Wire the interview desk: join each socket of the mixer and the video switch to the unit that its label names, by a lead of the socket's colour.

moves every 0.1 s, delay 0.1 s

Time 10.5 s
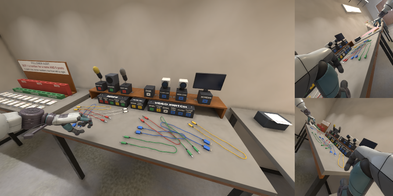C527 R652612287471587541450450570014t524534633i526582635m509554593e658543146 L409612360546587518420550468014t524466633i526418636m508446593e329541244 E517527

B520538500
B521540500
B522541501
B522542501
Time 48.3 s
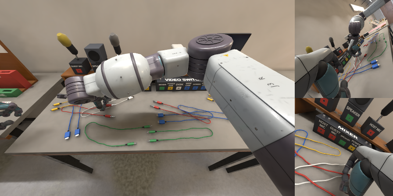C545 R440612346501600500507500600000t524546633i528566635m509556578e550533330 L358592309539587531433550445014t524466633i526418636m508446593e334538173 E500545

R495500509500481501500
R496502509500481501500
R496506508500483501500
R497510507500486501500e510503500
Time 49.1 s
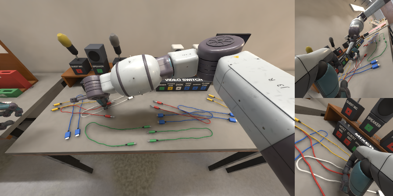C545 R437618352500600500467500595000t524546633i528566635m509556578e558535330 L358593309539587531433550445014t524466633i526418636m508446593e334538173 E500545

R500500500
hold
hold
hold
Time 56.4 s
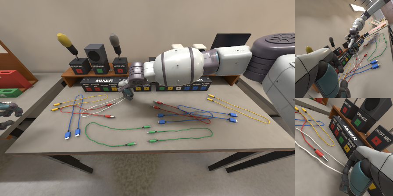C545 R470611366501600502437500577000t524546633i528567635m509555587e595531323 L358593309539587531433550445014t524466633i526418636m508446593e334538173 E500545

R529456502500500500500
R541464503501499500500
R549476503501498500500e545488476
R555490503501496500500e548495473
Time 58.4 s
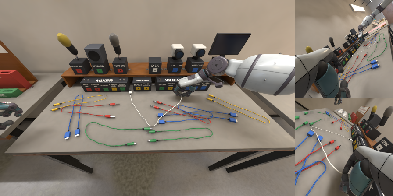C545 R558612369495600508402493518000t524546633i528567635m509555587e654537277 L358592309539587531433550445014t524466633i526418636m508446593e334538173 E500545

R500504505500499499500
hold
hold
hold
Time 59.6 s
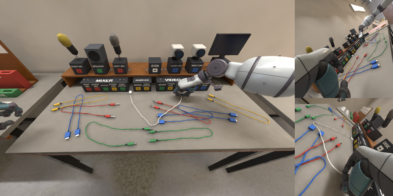C545 R558613370498598517401495516000t524546633i528567635m509555587e655538276 L358593309539587531433550445014t524466633i526418636m508446593e334538173 E500545

R500500496506500498500
R501500496506500498500
R501500496506500499500
R500500497506500499500
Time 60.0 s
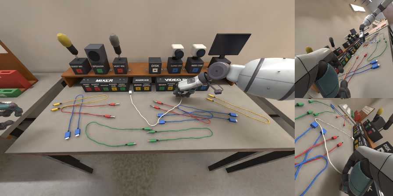C545 R558613369501597525401497515000t524546633i528567635m509555587e657537273 L358593309539587532433550445014t524466633i526418636m508446593e334538173 E500545

R499500497505501499500
R500500498503500499500
hold
hold
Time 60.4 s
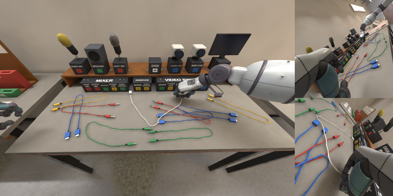C545 R558613368502595531401497516000t524546633i528567635m509555587e658537271 L358593309539587532433550445014t524466633i526418636m508446593e334538173 E500545

hold
R500500502497500500500
R499500504495500501500
R499500505494499501500e494497510
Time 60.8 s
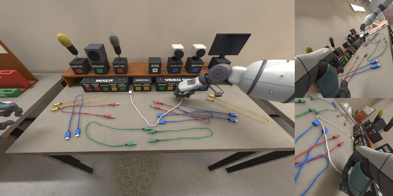C545 R558613368502596529401497515000t524546633i528567635m509555587e658537271 L358593309539587532433550445014t524466633i526418636m508446593e334538173 E500545

R500501505493499501500
R499500505493499501500
R499501505493499501500
R499501505493499501500
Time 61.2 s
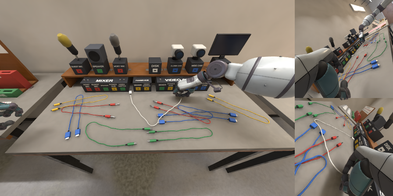C545 R558614370500598520401497514000t524546633i528567635m509555587e655537275 L358593309539587531433550445014t524466633i526418636m508446593e334538173 E500545

R499501505494499501500
R500500503496499500500
hold
hold
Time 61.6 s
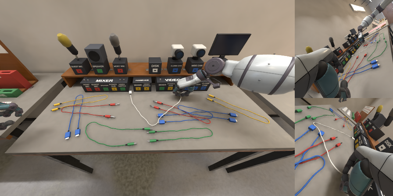C545 R558614371499599512401497513000t524546633i528567635m509555587e653538279 L358593309539587531433550445014t524466633i526418636m508446593e334538173 E500545

R499500500
hold
R499500504
R500500509499500500500
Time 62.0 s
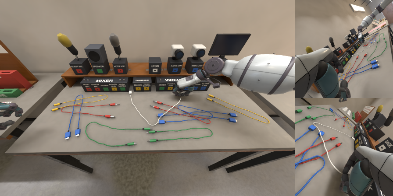C545 R557614371499599512401497513000t524546633i528567635m509555587e653538279 L358593309539587531433550445014t524466633i526418636m508446593e334538173 E500545

R499500513498500500500
R500501513
R500500511
R501498509
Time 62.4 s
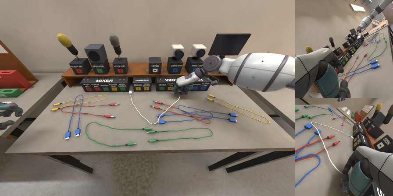C545 R557614375499599510401498513000t524546633i528567635m509555587e650538282 L358593309539587531433550445014t524466633i526418636m508446593e334538173 E500545

R501497506e497496504
hold
hold
hold
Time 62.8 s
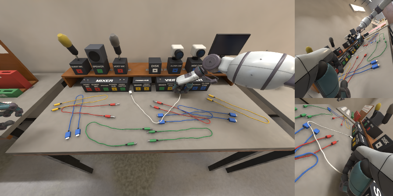C545 R557613377499599511401497513000t525546633i528567635m509555587e649538284 L358593309539587532433550445014t524466633i526418636m508446593e334538174 E500545

R501500502t500504498i501496498m500500498
Rt500505498
R501500503499499501500i501495497
R501500504497498501500t500506497
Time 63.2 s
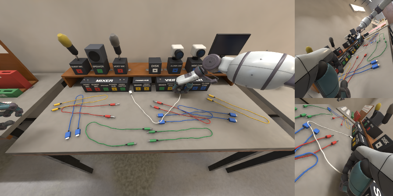C545 R557613377499599511401497513000t525547633i528567635m509555585e649538284 L358593309539587532433550445014t524466633i526418636m508446593e334538173 E500545

R501500506496498501500i501494497
R501500508497498501500t499507497
R502500511498499501500t499506497
R502500514t498503499i500497499
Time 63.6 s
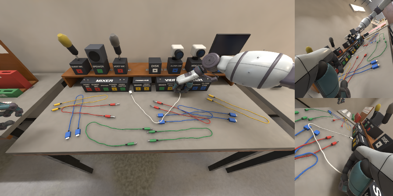C545 R558613378497600506401496510000t526547633i528566635m509555585e648539286 L358593309539587532433550445014t524466633i526418636m508446593e334538174 E500545

R502498515m500500501
R501498512
R500498512m500500502
R499501513
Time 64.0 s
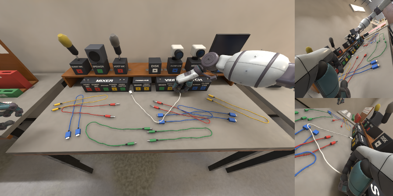C545 R558613380497600505401496510000t527546633i528566636m509554586e646540288 L358593309539587532433550445014t524466633i526418636m508446593e334538174 E500545

R501502513
R503503513
R505502513
R506500513
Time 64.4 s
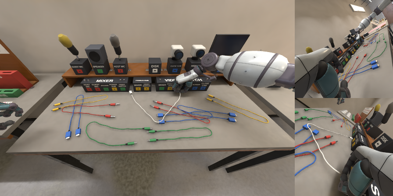C545 R558614381496600506401496509000t527545633i528565635m509555587e646540289 L358593309539586532433550445014t524466633i526418636m508446593e334539175 E500545

R504500514
R502500514
hold
hold
hold
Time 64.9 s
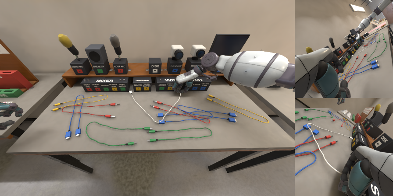C545 R558614381497600506400496509000t527546633i528566635m509555587e646541289 L358593309539587532433550445014t524466633i526418636m508446593e334539174 E500545

R501500507e498496503
R500500501m500500501e502495498
R499500500t497501499i500501499m500500502
R499500501499500500500t497496500i499508500m500500503
Rt498492501i499512500
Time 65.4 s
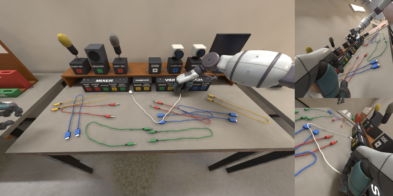C545 R558613379497600506401496510000t526546633i528566635m509554588e647539287 L358593309539587531433550445014t524466633i526418636m508446593e334538173 E500545

Rt498492501i498512501m500500503
Rt498493500i499507500m500500503
Rt498495500i500502500
hold
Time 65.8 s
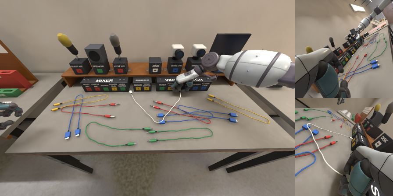C545 R558613379497600506401496510008t525538634i526579636m509554592e647539287 L358593309539587531433550445014t524466633i526418636m508446593e334538173 E500545

R500498499t500501500m500500501
R500489495
R498478490i500498500
R487472487500497500500t500504500i500497500
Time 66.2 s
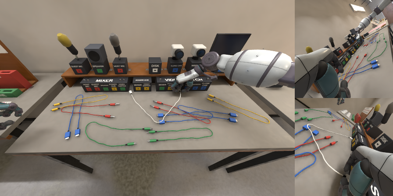C545 R558612379497600506401496510010t524537634i527579635m509554593e647538286 L358593309539587531433550445014t524466633i526418636m508446593e334538173 E500545

R472474486499494500500t500503499i500497499m500500499e494487507
R457479489498491499500t500500499i500499500m499500500e483487520
R449483491498490499500t500499500e477489526
R445488491499489499500t501504498i501495498m500500498e473494529
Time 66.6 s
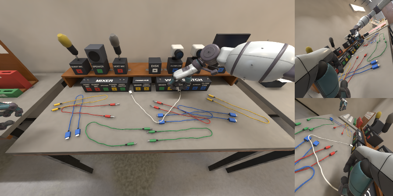C545 R548602374496600505400496503005t524539633i527576635m509554593e645534289 L358593309539587532433550445014t524466633i526418636m508446593e334538174 E500545

R445488492499488499500t500501500i500499500m501500500e470495530
R445492492499488499500t500502500i500499500e465495532
R444497494499488499500t500500501i500502501m500500501e464498531
R443502495499488499500i500501501e461501531
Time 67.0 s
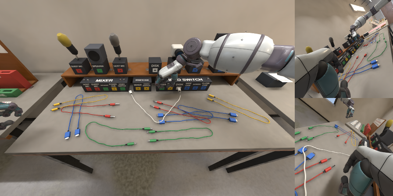C545 R526597370498600503401498487003t524541632i527574635m509554592e633531301 L358593309539587531433550445014t524466633i526418636m508446593e334538173 E500545

R444509495498488499500e456505532
R444509498499489500500e454504530
R445513498499489500500e453509528
R447518498500489499500e452512526
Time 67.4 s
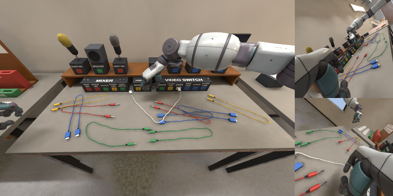C545 R504599369499600501404499471004t524541633i527575636m509554593e616532313 L358593309539587531433550445014t524466633i526418636m508446593e334538173 E500545

R452519498500490499500e456512521
R468522499500493499500e468512514
R484523499e483513507
R496517500e495509502
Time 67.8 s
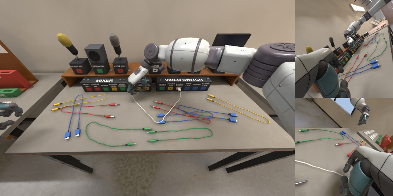C545 R485606368501600500409500458003t524541633i527575636m509554593e599537322 L358593309539587531433550445014t524466633i526418636m508446593e335538173 E500545

R500506500
hold
hold
hold
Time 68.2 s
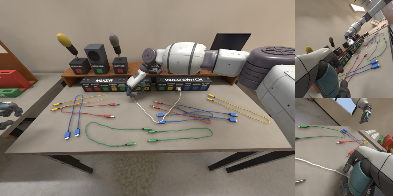C545 R484611368501600500409500458003t524541633i527575636m509554593e597539323 L358593309539587531433550445014t524466633i526418636m508446593e334538173 E500545

R495506494
R491511489
R490516487
R492516491
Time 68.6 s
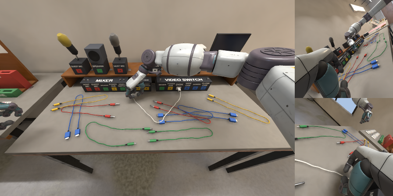C545 R482613366501600500409500458003t524541633i527575636m509554593e597540323 L358593309539587531433550445014t524466633i526418636m508446593e334538173 E500545

R496517494e497507501
R499515497e499505500
R500509500
hold
